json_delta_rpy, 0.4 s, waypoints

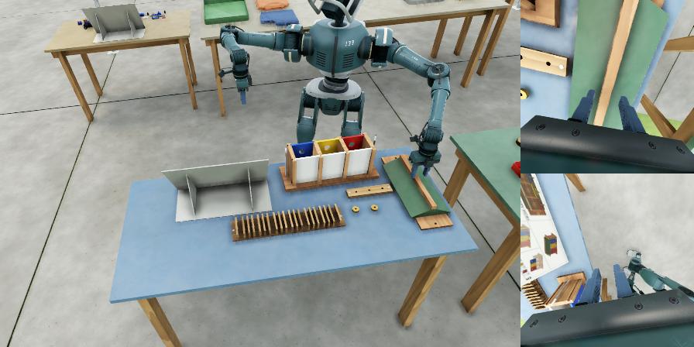R 430 -379 311, 0 0 -100, -93 -38 0, 24. L 556 422 97, 0 0 -100, -36 93 0, 44. Base. Camera 1774 73 1203, -69 -20 -69, -23 97 -5

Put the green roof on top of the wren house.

{"left": {"position": {"x": 1.1, "y": -3.1, "z": -33.6}, "rotation": {"roll": -0.4, "pitch": 0.3, "yaw": -0.5}}, "base": {"forward": 0.1, "left": -0.2, "turn_left": 0.0}}
